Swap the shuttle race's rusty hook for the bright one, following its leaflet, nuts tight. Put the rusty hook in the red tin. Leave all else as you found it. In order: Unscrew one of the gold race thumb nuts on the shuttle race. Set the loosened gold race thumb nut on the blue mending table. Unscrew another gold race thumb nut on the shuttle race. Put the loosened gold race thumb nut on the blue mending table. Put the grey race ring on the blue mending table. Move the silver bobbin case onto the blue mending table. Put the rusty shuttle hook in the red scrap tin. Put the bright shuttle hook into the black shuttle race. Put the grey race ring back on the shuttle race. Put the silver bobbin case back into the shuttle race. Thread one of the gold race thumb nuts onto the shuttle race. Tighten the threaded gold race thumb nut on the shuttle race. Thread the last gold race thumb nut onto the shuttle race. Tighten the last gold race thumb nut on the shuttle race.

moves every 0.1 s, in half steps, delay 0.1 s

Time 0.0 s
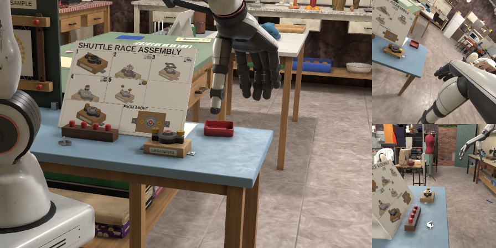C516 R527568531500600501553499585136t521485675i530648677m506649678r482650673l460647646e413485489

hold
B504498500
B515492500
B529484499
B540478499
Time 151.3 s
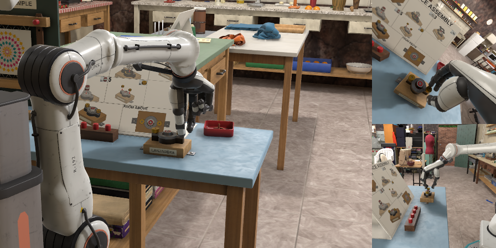C516 R502613620501600507526493596024t521545677i534592679m509588677r486557594l470556584e440551497

R490500525m500501500
R471498521i500499500m500501500
R460498512i500501500
R456498502
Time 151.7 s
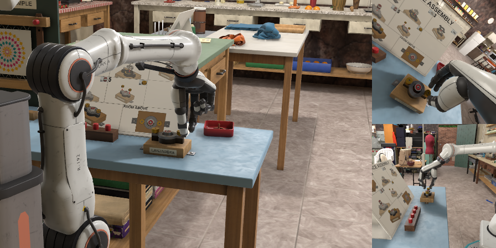C516 R501613624502600506527494596023t518543677i533587678m509588678r486557594l470556584e442551500

R468498489t506505499
R487498477t504505499
R513500472t501501500
R531500474t499500500
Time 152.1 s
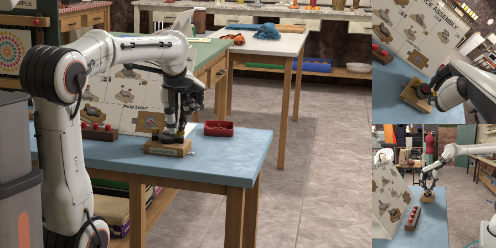C516 R495613623502600506527494596022t522545677i533588678m509589678r486557594l470556584e440551495

R543502482m499495498
R540502496i500499500m499494498
R512504508i499495499m500498499
R478504515499496499500i499494499
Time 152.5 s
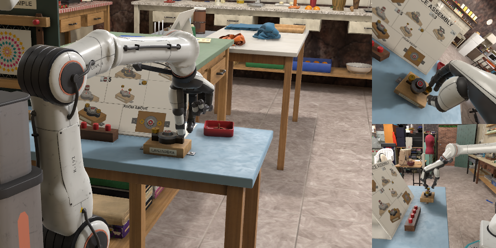C516 R502613620501600507526493596023t521545677i534592679m509588678r486557594l470556584e439551497

R475500512499478499500m500501501
R490496504500460500500
R503494500500450503500i500501500
R504494499500448503500
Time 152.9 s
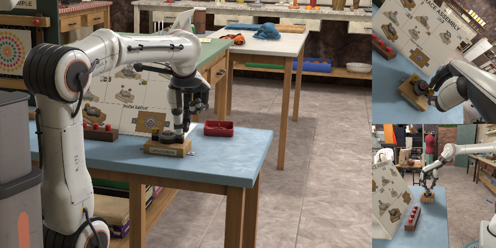C516 R498613622501600506511494599021t521545677i533586678m509588678r486557594l470556584e441551500

R504498499500440503500
R503498500500434503500
R504500502500428503500
R504500502500422503500
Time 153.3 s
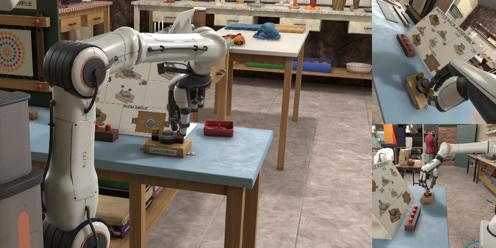C516 R499612622499600506466494594021t521545677i533588678m509588678r486557594l470556584e449551510

R504500502497418503500
R504502502497420503500
R503504503497422503500
R501506501496428504500
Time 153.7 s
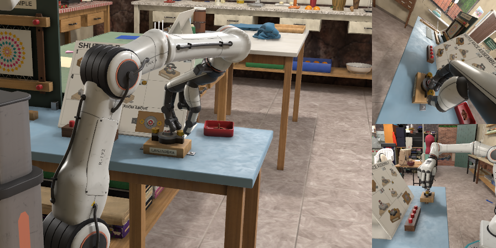C516 R499612622497600505419494558021t521545677i533588678m508588678r486557594l470556584e464556527

R500504503496456504500
hold
hold
R500498497499500501500
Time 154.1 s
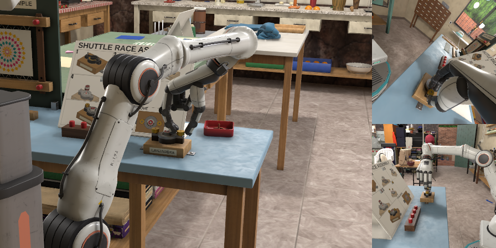C516 R499613623494600503404494527021t521545677i533588678m508588678r486557594l470556584e471562538

hold
hold
hold
hold
hold
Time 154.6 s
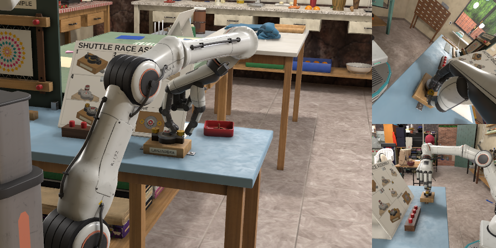C516 R499613623494600502404493527021t521545677i533588678m508588678r486557594l470556584e472562538

R500498497
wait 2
R500500497t500502500i500498500m500497500
R499500496500502500500t500505500i500495500m500494500
hold
R499498499500506500500t500504500i500495500m500494499
R499500499500532500500t500501500i500499500m500498499
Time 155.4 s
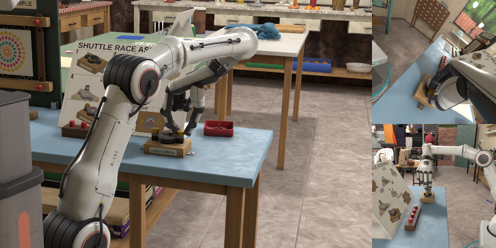C516 R499613622494600502404493528015t521548677i534584678m509584679r486557594l470556584e472562538

R499498496501558499500t501507498i500498499m500496498r500500499l500500499
R499498493501572499500t502513496i499495498m500494497r500500496l500500496
R500498494503578497500t502517495i499494498m500492497l501501496
R497496494503582497500t502515495m500492496r500500496l501501496
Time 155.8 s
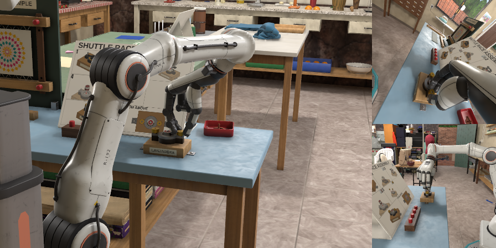C516 R499614622494600502421494561012t521549676i534582678m509583678r486557592l469556583e464556527

R496496496503578497500i499494498m500491496r500500496l501501497
R497496497504574496500t504513496r500500496l501501497
R497496497504570496500r500501496l500501497
R497494497504564496500r500501496l500501497
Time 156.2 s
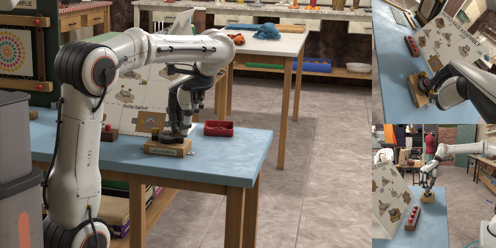C516 R499614622497600504468495595010t519551676i534581677m509583678r486557587l470557578e450551511

R497496497503556497500
R497496497502550496500t505513496r499501496l500501497
R499494499502550496500
R499494499502550496500
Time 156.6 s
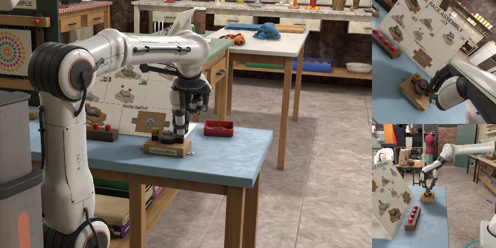C516 R499614622499600505511495599010t519551676i534581677m510584678r486558583l470558575e442551500

R499496499502550496500t507513496m499490496r500502498l500500498
R499496499500550497500
R499494499501548499500
R500494500500548497500t508513496i498495498r499502499
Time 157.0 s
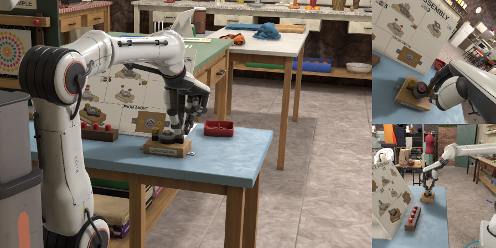C516 R498614622502600505548494588010t518551676i534581677m509584679r486560580l469559572e440552495

R500496500499554499500t508509498i498497499m499491496
R500496500499558499500t509509498
R500494500500560497500
R503496500500546497500t505510497m499489495
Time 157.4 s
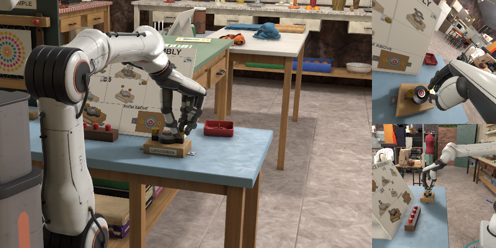C516 R498614623504600504578494562011t521551676i534581677m509585679r485561579l469559572e442551496

R501498499499522499500t501510497i499496499m499489495
Rt499508497i500498499m500495498l501500501
R501502499t498504499i500501500m500498499r500499502l501499502
hold
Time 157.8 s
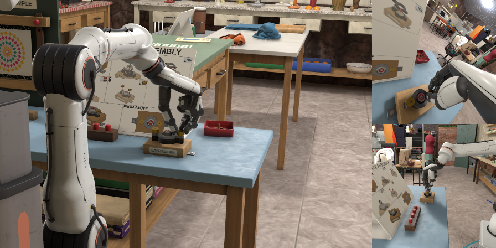C516 R498613623506600504590493544008t525551676i533580677m508580677r485561579l469559572e444551500

R501502499499498501500t499502500i500499500m500499500
Rt500501500i500499500m499500500r500501498l500501499
R500502497500498500500t500499500i500501500m500501500
R500502497500498500500m500502500
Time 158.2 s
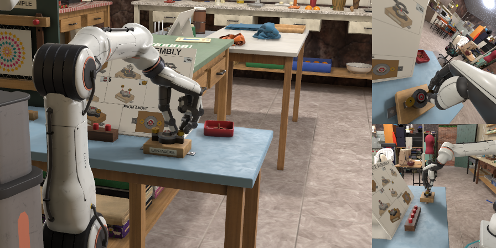C516 R498613623506600503589494545009t525550677i533581677m508581677r485560581l469558573e444551501

R501494499t500498500i500502500m500503500
R501480499t500496500i500503500m500504500
R500458497500496500500t499490500i500510501m500511501r500498505l500500503
R499440496499492501500t498485500i500516501m501515501l501497507
